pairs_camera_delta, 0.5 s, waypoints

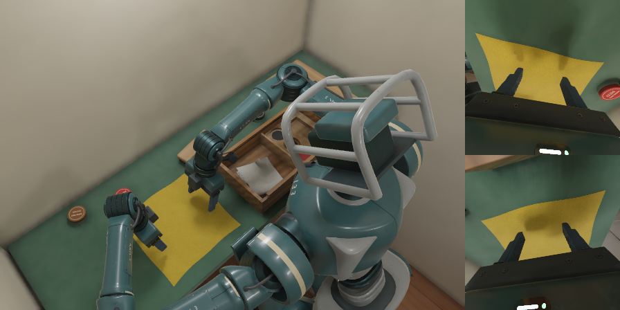R -89 123 1122, -14 70 70, 69 57 -44, 76. L -216 219 1054, 16 49 86, -69 -57 45, 76. Base. Camera 1013, -2 -60 -80

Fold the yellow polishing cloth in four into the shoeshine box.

R: position x=-6 y=+23 z=+24 rotation rx=-2.9 ry=-2.7 rz=+1.3 | L: position x=+7 y=+16 z=+30 rotation rx=+2.5 ry=+2.2 rz=-2.3 | base forward=+0 left=+0 turn_left=+0.0
